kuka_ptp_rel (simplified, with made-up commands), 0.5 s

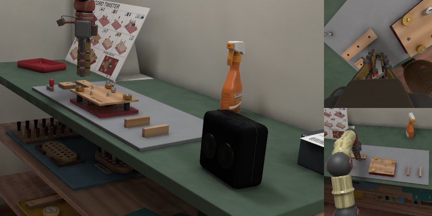R joints -25 15 27 82 0 56 51, 584 258 96, 0 -1 -100, -43 -90 1, 13. Torso joints 295. Base. Camera 68 -1362 435, 44 86 -26, 89 -44 7

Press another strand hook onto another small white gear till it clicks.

PTP_REL {A1 6.82, A2 -4.99, A3 0.50, A4 4.35, A5 0.45, A6 -0.11, A7 -51.78}
GRIP(0.4)
